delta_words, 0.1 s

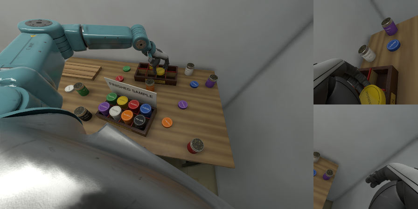R 318 53 185, 0 100 0, 52 0 85, 96, tips 15 -12 123, 21 106 124, 4 106 125. L 21 398 497, -1 100 1, -81 0 -59, 48, tips 15 -13 124, 21 -76 125, 4 -76 125. Base. Head 31 57. Camera 508, 0 84 55, 100 0 0

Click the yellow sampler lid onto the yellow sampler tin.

R right 0t500500500 L left 21 up 8 away 51 tipaway 1 close 15t500490499i500505499m500503500 E500499
